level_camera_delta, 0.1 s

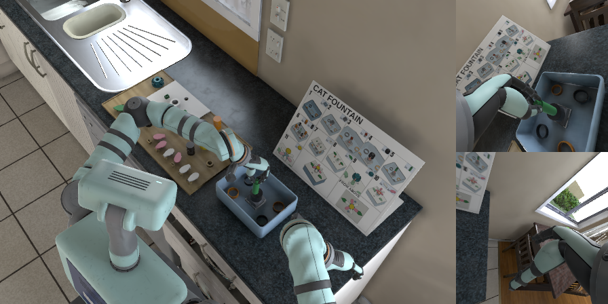R 242 985 385, 0 100 0, 100 0 -7, 81, tips 13 -10 103, 18 89 104, 3 90 105. L 89 1129 729, 0 100 -3, -98 -1 -20, 4, tips 12 -28 104, 20 -46 105, 5 -44 103. Base. Camera 1269, 0 80 59, 100 0 0

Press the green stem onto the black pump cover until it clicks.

R501500501500500500500 L500512502500500501496t502485495i498507497m500503498 B500500500
